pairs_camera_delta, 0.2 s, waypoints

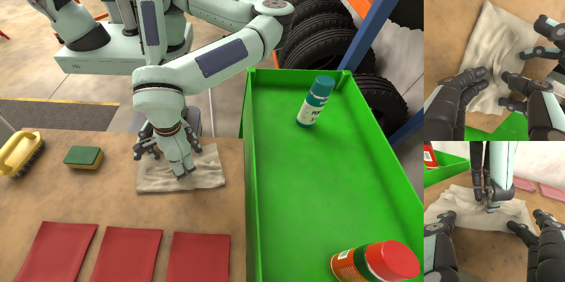R -134 31 631, 16 97 -19, -97 12 -20, 134, tips 0 -92 176, 15 91 178, -15 38 178. L -102 64 593, -3 54 84, -55 -71 44, 27, tips 0 26 176, 15 -24 178, -15 -24 178. Camera 1345, -2 -60 -80

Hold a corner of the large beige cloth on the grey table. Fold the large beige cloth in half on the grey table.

R: position x=-1 y=+3 z=+4 rotation rx=+0.3 ry=-0.6 rz=+0.4 grip=+1 thumb thumb_x=+0 thumb_y=-1 thumb_z=+0 index index_x=+0 index_y=+0 index_z=-1 middle middle_x=+0 middle_y=+2 middle_z=+0 | L: position x=+0 y=+5 z=+6 rotation rx=+0.1 ry=+0.2 rz=+0.5 grip=+1 thumb thumb_x=+0 thumb_y=+0 thumb_z=+0 index index_x=+0 index_y=+0 index_z=+0 middle middle_x=+0 middle_y=-1 middle_z=+0
